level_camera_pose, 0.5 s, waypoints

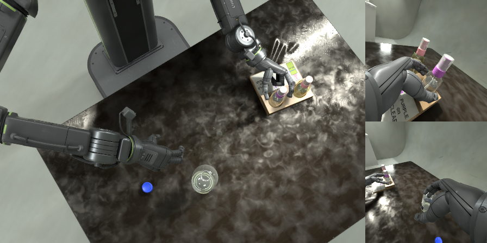R -36 1046 203, 27 86 42, 84 0 -54, 50, tips 13 8 104, 20 71 105, 6 70 105, -8 34 56, -18 33 50. L 283 1230 388, 12 41 -90, -99 -1 -13, 55, tips 13 -5 105, 20 -73 106, 6 -73 105, -8 -34 55, -18 -33 50. Base. Camera 1287, 0 97 24, 100 0 0
R491762301527586542584500446050t500500500i500500500m500500500r500500500l500500500 L571807347512541410401499487055t500500500i500500500m500500500r500500500l500500500 B500500500

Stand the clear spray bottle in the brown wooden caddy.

Rt499500500l500499500 L570802358512541410401499487055
